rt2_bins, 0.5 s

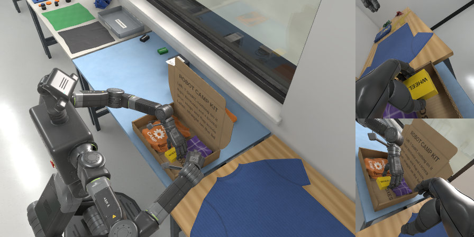R 375 -382 281, 9 21 -97, 75 63 20, 85, tips 15 -3 124, 21 97 125, 4 97 125, -12 97 122, -27 98 106. L 430 -190 122, -8 -9 -99, -5 99 -9, 55, tips 15 -11 124, 21 -81 125, 4 -82 125, -13 -82 121, -27 -77 109. Base. Camera -95 -949 1385, 40 55 -74, 82 -58 1

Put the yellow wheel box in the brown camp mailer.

0 128 128 128 128 128 128 30 128 128 128 128 128 128 128 128 128 128 128 128 128 128 128 125 115 115 128 128 117 149 128 128 128 128 128 128 128 128 128 128 128 128 128 128 128 128 128 128
